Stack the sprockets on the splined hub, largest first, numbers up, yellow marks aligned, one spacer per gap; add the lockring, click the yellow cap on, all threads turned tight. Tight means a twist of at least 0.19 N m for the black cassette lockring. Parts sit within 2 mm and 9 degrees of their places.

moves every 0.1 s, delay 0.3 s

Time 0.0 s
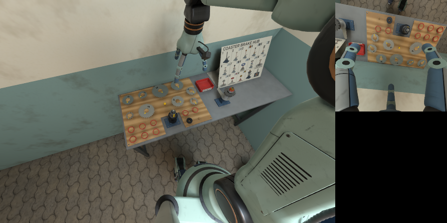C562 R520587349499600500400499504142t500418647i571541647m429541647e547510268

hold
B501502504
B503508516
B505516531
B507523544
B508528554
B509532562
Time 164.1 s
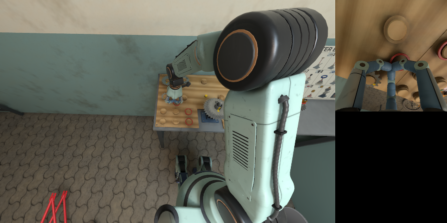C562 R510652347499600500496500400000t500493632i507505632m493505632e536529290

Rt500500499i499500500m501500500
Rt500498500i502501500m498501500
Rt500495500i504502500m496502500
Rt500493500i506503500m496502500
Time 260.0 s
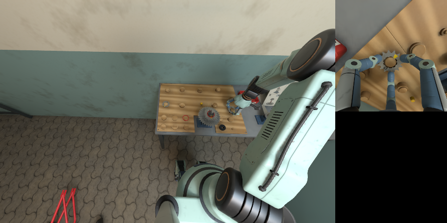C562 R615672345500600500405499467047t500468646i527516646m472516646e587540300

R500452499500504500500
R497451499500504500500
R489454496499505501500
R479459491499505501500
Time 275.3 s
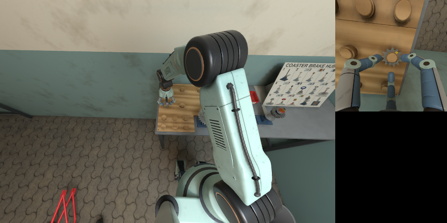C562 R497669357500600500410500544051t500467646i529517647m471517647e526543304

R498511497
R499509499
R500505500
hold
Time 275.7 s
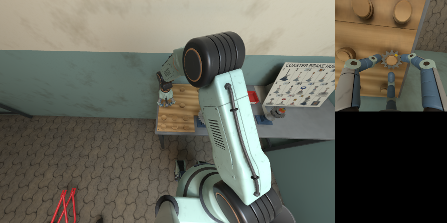C562 R497672356500600500410500544051t500467646i529517647m471517647e526544305

hold
Rt500511500i491495500m509494500
Rt500503500i495497499m504497499
Rt500503500i496498500m504498500
Rt500502500
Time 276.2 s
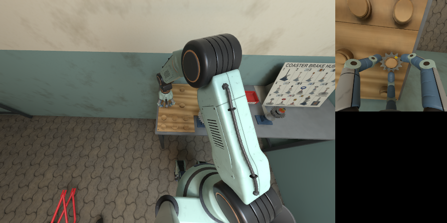C562 R497673356500600500410500544051t500467646i529517647m471517647e525545305

R500501500500501500500t500505499i495497498m505497498
Rt500506499i493496498m507496498
Rt500505498
hold
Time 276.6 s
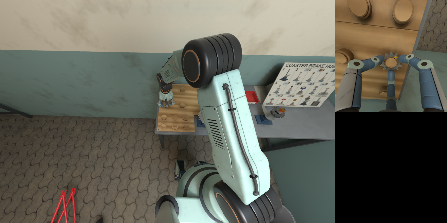C562 R497673356500600500410500544040t500473646i525514647m475514647e525545305

hold
Rt500506498i491495497m509495497
R500500500t500507498
R500498500
R500495500t500506498i492495497m508496497
R500487500t500505499i493496498m507496498
R501479499500499500500
R506466497500496500500
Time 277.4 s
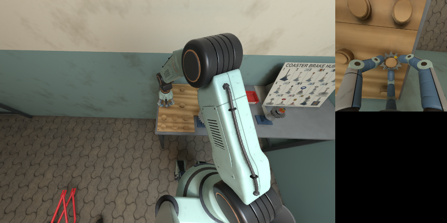C562 R497673356500600500410500544040t500473647i525514647m475514647e525545305

R511455494500494500500
R519453490500492500500
R527457486499492500500t500506498i492495497m508496497
R534464483499492499500t500506497i491495496m509495496
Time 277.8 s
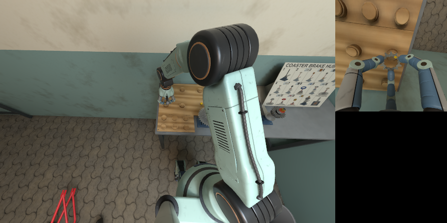C563 R499661355499600500409499541040t500473647i525514647m475514647e527539301

R538470480499491499500t500507497
R542476478499491500500
R544481477500491500500
R546485476500491499500
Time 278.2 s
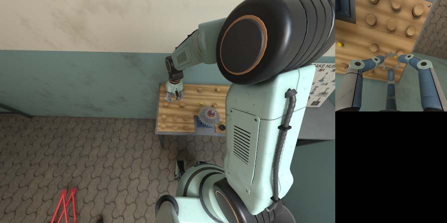C562 R511644349499600500404499529040t500473647i525514647m476514647e536525290

R546488475499491499500
R547492475499491499500
R547494476499491499500
R548496476499491499500
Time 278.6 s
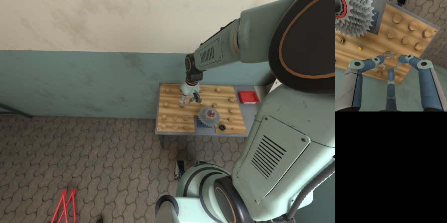C562 R530635339499600501401499516040t500473647i525514647m475514647e546515278

R547499476499492499500
R543506477500492499500
R537512481500493499500
R522517489499496499500
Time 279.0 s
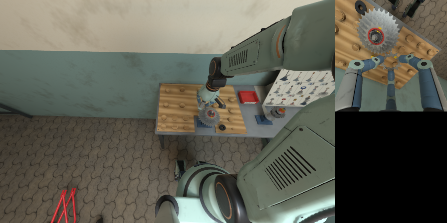C562 R551633329499600500400499503040t500473646i525514647m475514647e553510267

R508519497
R501514500t500506498i492495497m508496497
R499507500t500505499i493496498m507496498
R500503500
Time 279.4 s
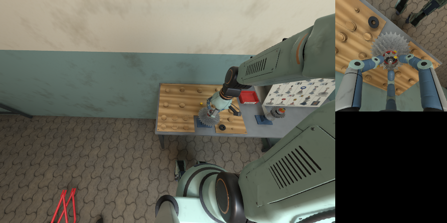C562 R563638322499600500400499495040t500473646i525514647m475514647e557509265

hold
Rt500505498
hold
hold
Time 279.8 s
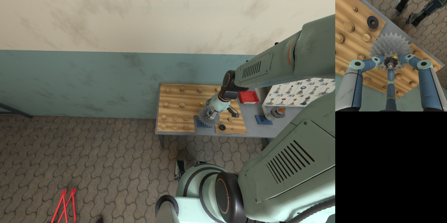C562 R563641322499600500400499495040t500473647i525514647m476514647e557510269

R500501500501499500500
hold
R499502500
R499502500
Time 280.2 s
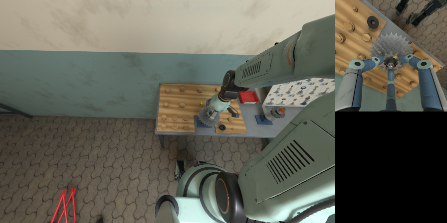C562 R564642322500600500400500494040t500473647i525514647m476514647e557510269

hold
hold
hold
hold
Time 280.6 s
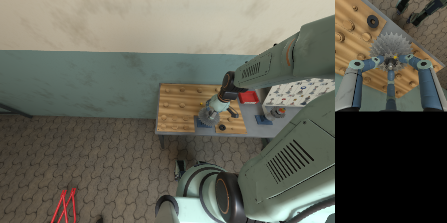C562 R563642322500600501400500494040t500473647i525514647m475514647e557510269

Rt500502499i496498498m504498498
Rt500498500i500500499m500501499
Rt500495500i503502500m497502500
Rt500495500m496503500
hold
Rm498501500
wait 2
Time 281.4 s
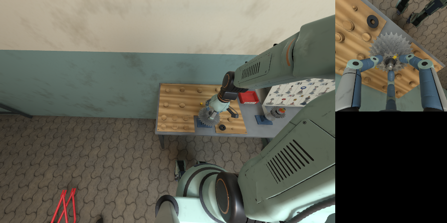C562 R563642322500600501400500494045t500469647i526515647m474515647e557510269

hold
R500495500
R500490500
R500487500
R501489499
R501493500
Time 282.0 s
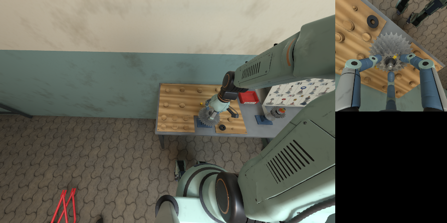C562 R563642322499600500400500494048t500468647i528516647m472516647e557510268

hold
hold
hold
Rt500498501i503502501m498501501
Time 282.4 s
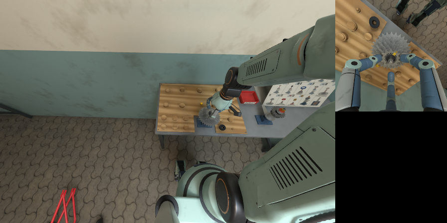C562 R563637322499600501400499494048t500468647i528516647m472516647e557509265

Rt500486504i513508503m488507503
Rt500470504i528516503m473516503
Rt500457500i537522500m463522500
Rt500466497i532519497m467519497
Rt500479496
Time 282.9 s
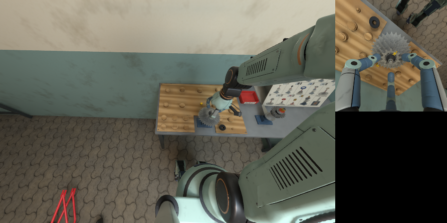C562 R563637322499600501400499494063t500460649i534520649m466519649e557509265

Rt500489497
hold
Rt500497499
Rt500501500
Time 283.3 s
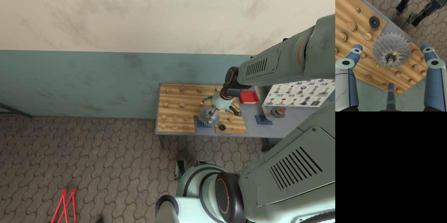C562 R563637322499600501400499494142t500421648i569540648m430540647e557509265

R501500499t500504501i499499500m501499500
R505500498t500506502i495497502m506497502
R511500496t500507500i495497500m506497500
R517500493t500511499i491495499m509495499
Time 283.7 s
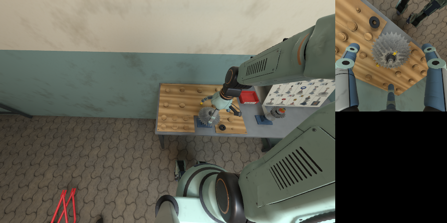C562 R563637322499600501400499494142t500417647i570541647m429541647e557509265

R524502490m507496499
R533506486500501500500t500508499i493496499m508495499
R538513484500502500500t500506500i491495500m509495500
R538521485500502500500t500506500i490494500m509495500
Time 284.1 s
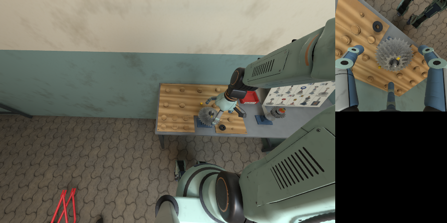C562 R569637320499600501400499494128t500428647i562536648m438536647e558508264

R534529486499502499500t500506500i490494500m510494500
R527536489499502499500t500507500i491494500m510494500
R520541492500503499500t500507500i490494500m510494500
R513544495t500508500i490494500m510494500
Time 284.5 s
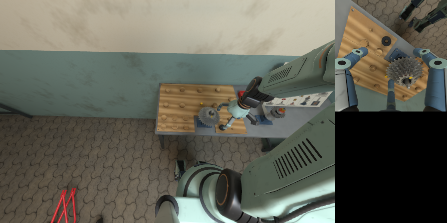C562 R585644314498600501400498496108t500436647i552530647m447530647e563510266

R507543497500502499500t500508500i490494497m510494496
R502535499t500508500i490494492m510494492
R498525500t500508500i490494488m510494488
R496515501t500511496i491495488
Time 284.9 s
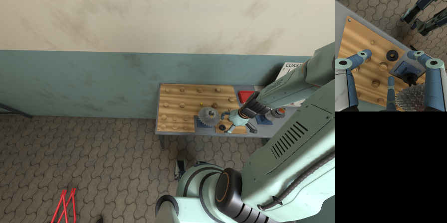C562 R593662311499600500400499500084t500445647i541524647m459524647e573518280

R496509501t500512492i496498494m504498494
R498504501t500512490i498499497m503499497
Rt500510491m501500500
Rt500506499i496498498m504498498
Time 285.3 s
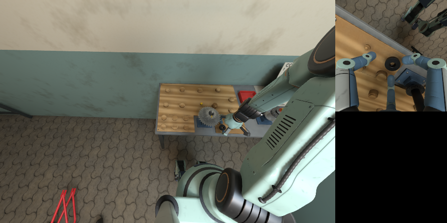C562 R592672311499600500400499501058t500456645i529516634m471517635e577525289

Rt500499501i499500500m501499499
Rt500501497
R499501501t500500498i499499499m502499499
R497506502t500501497i501500500m499501500
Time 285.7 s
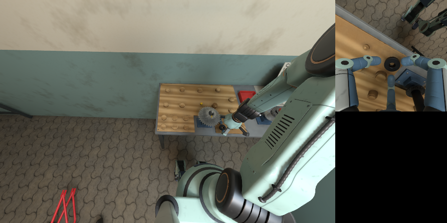C562 R592672311500600500400500500047t500468637i527515633m473516633e577526290

R496511503t500501499
R497511502t500501498
R499508501
R500504500
